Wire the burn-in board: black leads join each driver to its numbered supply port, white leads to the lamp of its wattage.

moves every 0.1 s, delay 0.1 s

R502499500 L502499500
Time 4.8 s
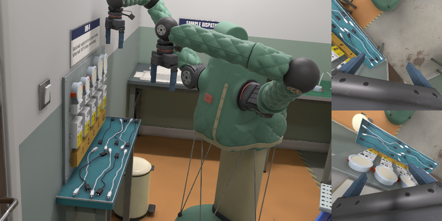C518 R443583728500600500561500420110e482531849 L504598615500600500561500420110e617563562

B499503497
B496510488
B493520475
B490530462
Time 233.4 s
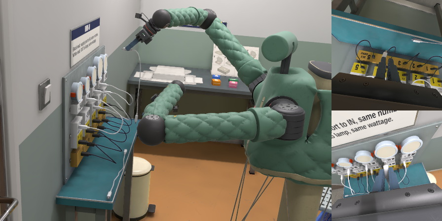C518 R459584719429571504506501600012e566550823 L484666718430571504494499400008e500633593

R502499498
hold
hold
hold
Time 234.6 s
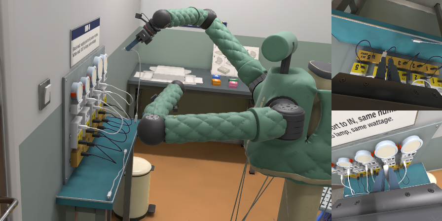C518 R459584719429571504506501600012e566550823 L484666718430571504494499400008e500633593

hold
hold
hold
L501499500500500500540
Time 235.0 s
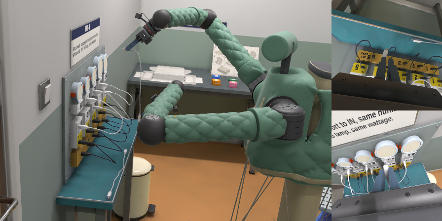C518 R459584719429571504506501600012e566550823 L484666718430571504494499400008e500633593

L500501500500499501540
L499503499500499501540
L499505499500498500540
L498505499500498500523
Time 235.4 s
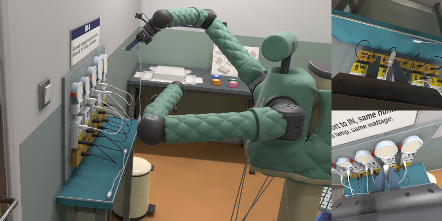C518 R460584719429571504506501600012e566550823 L484667718429570503495499400042e500634593

L498506500500498500500
L495506500
L493506500500499500500
L489504499
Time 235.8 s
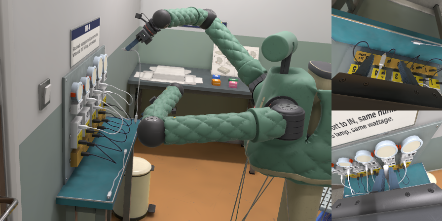C518 R459584719429571504506501600012e566550823 L482670718429571501497499400065e500636594

L488504499
L490502499e500500498
L494501500
L497499499
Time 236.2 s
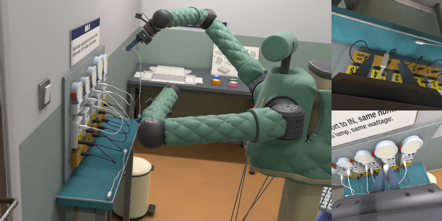C518 R459584719429571504506501600012e566550823 L478673718429571501498499400065e500636593

hold
hold
hold
hold
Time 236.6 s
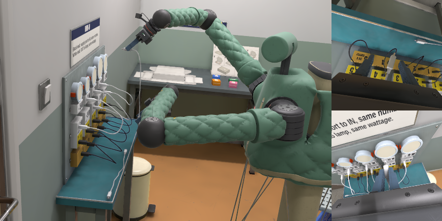C518 R460584719429571504506501600012e566551823 L477673718429571501498499400065e500636593

hold
L501498500500500500460
L501498500500500500460
L501498499500500500460
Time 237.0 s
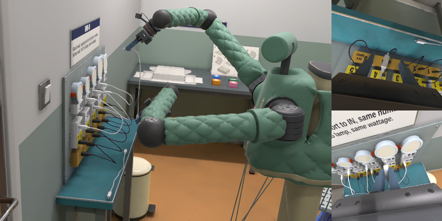C518 R459584719429571504506501600012e566551823 L477673718429571501498499400065e500636593

L501499499500500500460
L501499499500500500463
hold
L501498499
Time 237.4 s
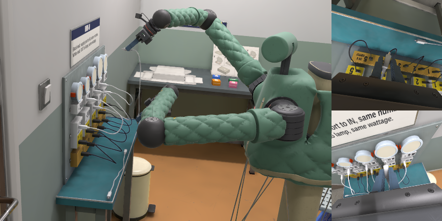C518 R459584719429571504506501600012e566551823 L477673718429571501498499400013e500636593

hold
hold
hold
L501497499498502500500
L501496498495505500500
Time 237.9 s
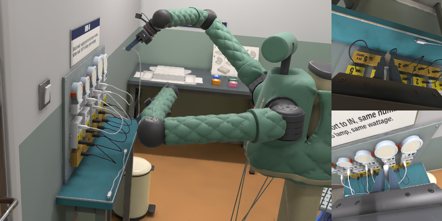C518 R459584719429571504506501600012e566551823 L477673718429571501498499400012e500636593

R501499501 L500493498490510501500
R502500504e497502502 L500491498485516501500
R502503509 L499487498480521500500
R503505514 L498485496476525500500
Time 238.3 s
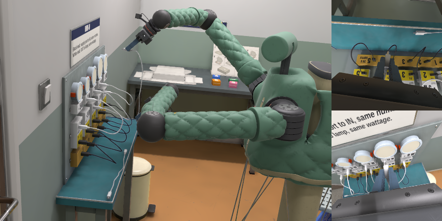C518 R459584720429571504506501600012e566551824 L476670718429570501481482404012e500630593

R502509521 L497484496473527501500
R502509526 L495483496472528501500e503457500
R502511529e509517519 L494482497471529501500
R503512530e510516519 L494481497472528501500
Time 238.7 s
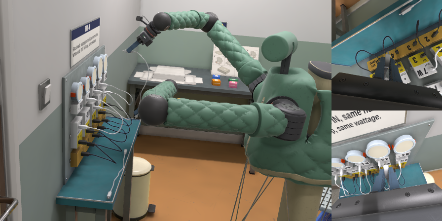C518 R460589730429571504506501600012e570555830 L474664717428570502448448432012e500613592

R503513528 L493481496472528501500
R502516528 L491480496471529501500
R501519525501500500500 L490482496471528501500
R501522522 L489483497471528501500
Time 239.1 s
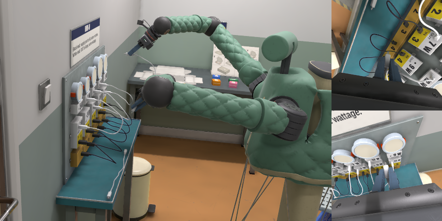C518 R461595742429571504506501600012e576561839 L471657716428569503432429481012e503595591

R500525519 L488484497471528501500e508468504
R500527516 L487485497471528501500e509469505
R500529515e501517509 L486485497471529502500e509471506
R500530514e501517509 L485488498471528502500e508476506
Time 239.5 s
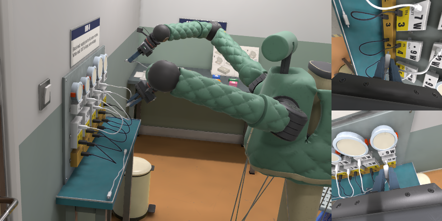C518 R460606750429571504506500600012e579569845 L465652715427569503437432538012e507580592

R499527513e500517508 L483489498471528502500e507477508
R499527513e499518508 L483492498471528502500e507480510
R499522510e499515506 L482493499471528502500e506482511
R500518508e498512504 L480496499471528502500e505485512
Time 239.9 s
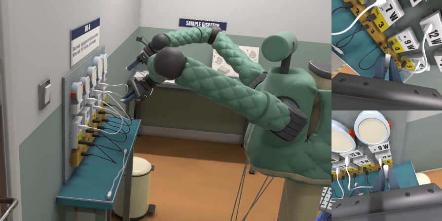C518 R460618756429571504506500600012e581575849 L458648715427568504464456582012e512569594

R501510505 L479498499474525502500
R501505503 L478500499476523502500
R501501500 L478502500481518501500
L477503500486513501500
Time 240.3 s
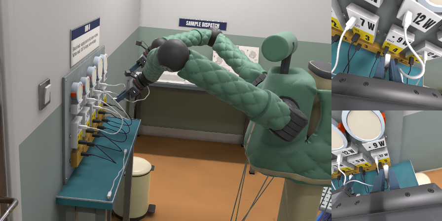C518 R460623759429571504506500600012e582578851 L448648715426567505497490599012e514562597

L479502499492507501500
L483502500496504501500
R501498499 L489501500
L494500499e496506507
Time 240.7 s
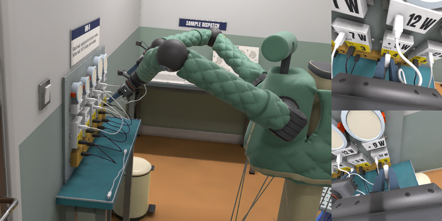C518 R459623758429571504506500600012e582579851 L440650715426567505507501600012e514563600

L498499499
hold
hold
hold
L498498499
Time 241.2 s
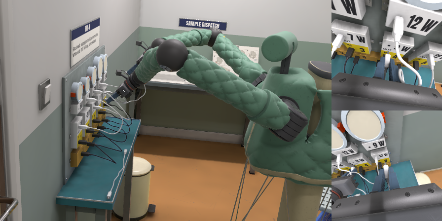C518 R459623759429571504506500600012e582579851 L439650715426567505507500600012e513563601

L494498499500500499500
L491498499
L490498499
L489498499501499500500
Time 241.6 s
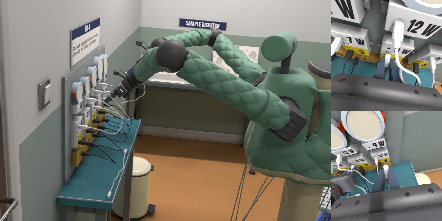C518 R459623758429571504506500600012e582579851 L436650716427568505507500600012e513564601

L489498499
L489498499
L487499500
L489499500
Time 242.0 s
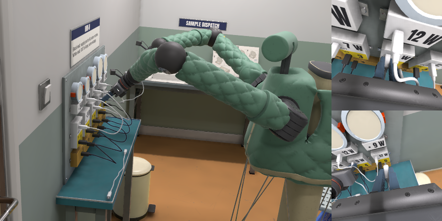C518 R460623758429571504506500600012e582579851 L432650716427568505506500600012e512565602

L488499500
L491499499
L494499499
L498499499e498502504
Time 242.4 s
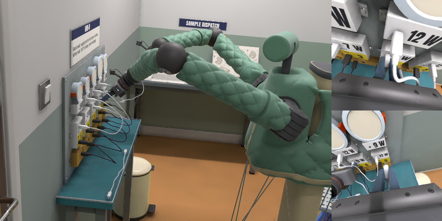C518 R460623758429571504506500600012e581579851 L432650716427568504506500600012e512566602

L501499499
L502499499
hold
hold
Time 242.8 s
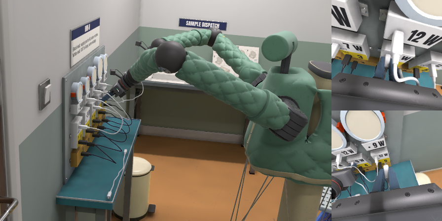C518 R459623759430571504506500600012e581578851 L432650716426568505506500600012e512565602

L502499499500501500516
hold
hold
L502498499500500499500
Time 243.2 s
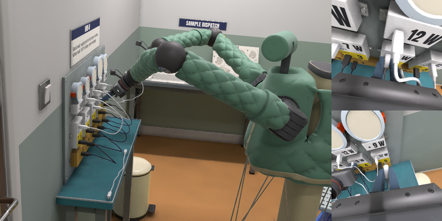C518 R459623759429571504506500600012e581578851 L432650716426567505507500600026e512565602

hold
hold
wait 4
L502497499
L504495499
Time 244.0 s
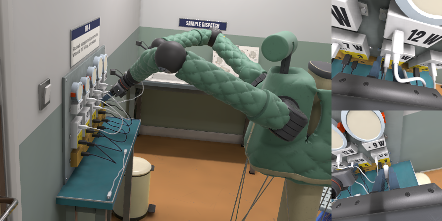C518 R459623758429571504506500600012e582578851 L432650716427568505507500600028e512565602

R500499497 L510492498
R499499493 L517488497
R495501488 L525484494
R491502482 L535481491
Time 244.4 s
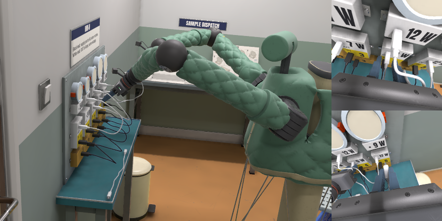C518 R459623758429571504506500600012e581578850 L436648715427568505507500600028e514563600

R486504478 L543480487e512483488
R482505477499500500500 L551480484e514481485
R479507481 L554484480500499500500e514483483
R476507487 L555487477e514486480
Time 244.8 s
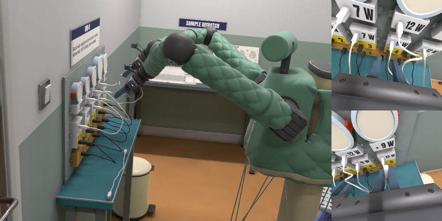C518 R453626750430571504506501600012e572576845 L452640711427568505507500600028e519554593

R477505492 L549492472500498499500e513489479
R482504496 L538497466500495499500
R486502498 L528503458500492499500
R491501499 L516510451500490499500
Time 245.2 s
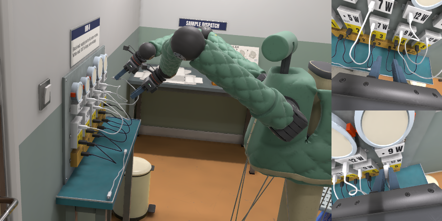C518 R444628747430571503506501600012e565576839 L471637700426568503504500600028e526548583

R496499499 L506516444500488499500e505511470
R499499498 L499521440500487499500e504514469
L496522437500486499500e504516468
L494522437500486499500e503518468
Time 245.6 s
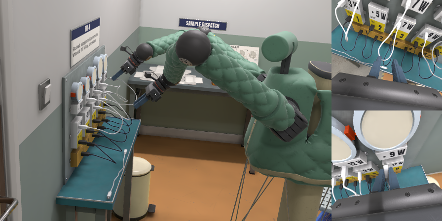C518 R441629746430571503506501600012e563576838 L475643678428568492488499599028e530550570

L495523437500485499500e504519468
L495522439500485499500e504523467
L495522437500485499500e502539457
L495522437500486499500e504541456
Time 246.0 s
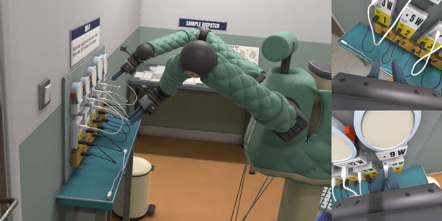C518 R441629746430571503506501600012e563576838 L472653653432570478468499595028e533557555

L496522439500486499500e506543458
L496520443500487500500e508543462
L497518449500488500500e508536468
L497515457500490500500e507534473
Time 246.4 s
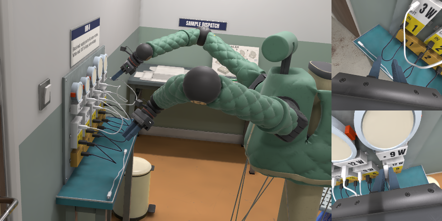C518 R441629746430571503506501600012e563577839 L469662628438571465451499587028e537573536

L499510469500492499500e505531478
L499507480500495499500
L500502490
L501499496500499501500
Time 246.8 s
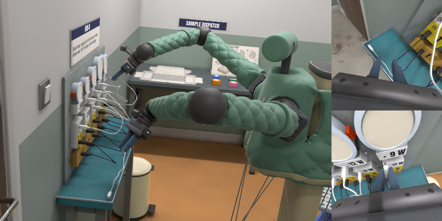C518 R441629746430571503506501600012e563577839 L468668614443571459441500581028e540584526

hold
L501499501
hold
hold
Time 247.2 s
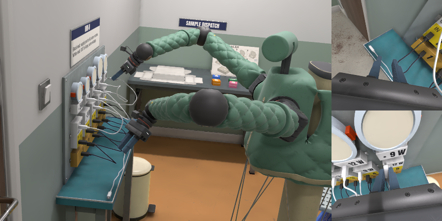C518 R441629746430571503506501600012e563576839 L468668613443571458440499580028e541585525

hold
L500499500
R501498501
hold
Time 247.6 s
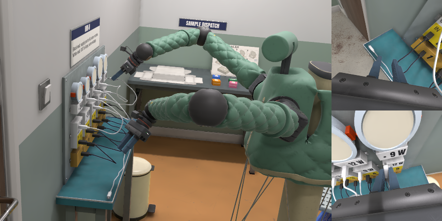C518 R441629746430571503506501600012e563576838 L468668614443571458440499580028e541585525

L501498501
hold
L501499499500500500494
R498499500 L500501496500497500500
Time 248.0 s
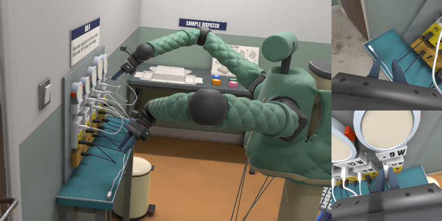C518 R441629746430571503506501600012e564577839 L467668614443571458440499580028e540585526

R495499500501501499500 L499505493500494500500
R492499500e489497490 L497510487500488500500
R490498500 L496516480500483500500
R490498500 L495519475499479500500
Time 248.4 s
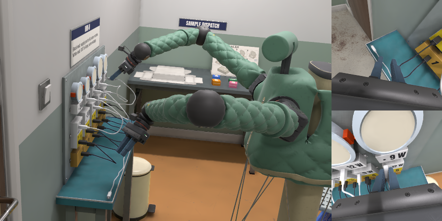C518 R438629747430572505507500600012e562576837 L466671610449571452431499572022e539586526

R490498500 L495521473499477500500
R489498500 L495521473500476500500e486514510
R487499501 L495522473500476500500
R488499501 L494522474500476500500
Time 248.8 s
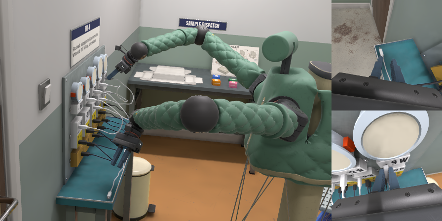C518 R434629747431572505507500600012e560575835 L464680599467571438412500547022e535591529

R488499501 L494523475500477499500
R491499501 L494524477500481499500
R494500501 L495527478500485500500
R498500500 L497527483499491500500
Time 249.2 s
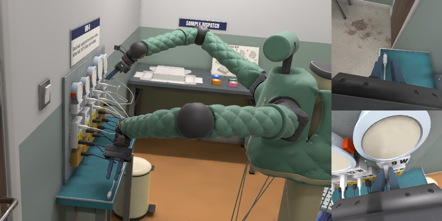C518 R434629747432573504506500600012e559576835 L462690589487571431402500518022e532598531

R502499500 L499523489e494512504
R502499500 L500517495500499500500e494508505
L501510498
L500504500
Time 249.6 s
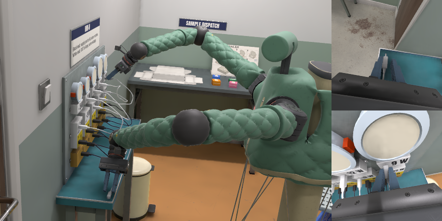C518 R434629747430572505507500600012e560576835 L460700585492571430401501512022e530603531

L499502500
L498500500
L499500500
L500501500
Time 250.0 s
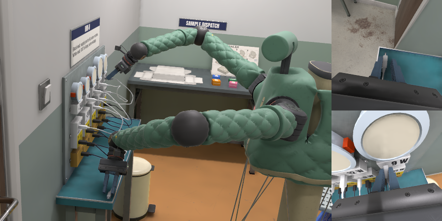C518 R434629747430571505507500600012e560576836 L459701585492571430401501512022e530604531

L501502500
L501502500
L501501500
hold
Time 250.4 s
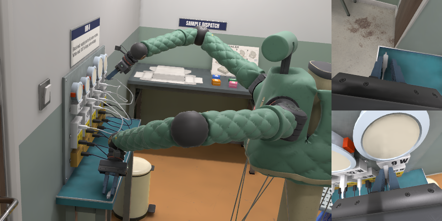C518 R434629747430571505507500600012e560576836 L459702585492571430401501513022e529605531

hold
hold
R502499500500500500516 L501498500500500500478
hold
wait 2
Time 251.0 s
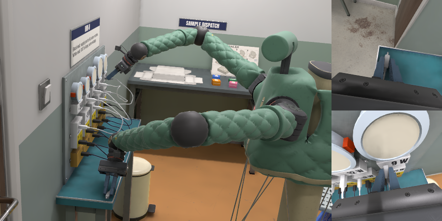C518 R434629747430571505507500600022e560576836 L459703585492571430401501513012e529605531

hold
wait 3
R503497500
R506493499
R511488499
